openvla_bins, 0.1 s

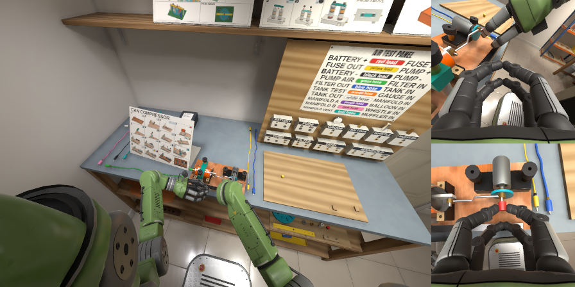R 83 216 759, 14 17 98, 96 21 -18, 8, tips 18 -13 146, 18 12 146, -18 6 146, -18 -4 147. L -52 237 722, 92 31 24, 5 50 -86, 0, tips 18 5 146, 18 -8 146, -18 -7 146, -18 6 146. Base. Camera 772, 0 -67 -74

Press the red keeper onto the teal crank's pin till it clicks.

128 128 128 128 128 128 0 128 128 128 128 128 128 128 128 128 128 128 128 128 128 128 128 128 128 0 128 128 128 128 128 128 128 128 128 128 128 128 128 128 128
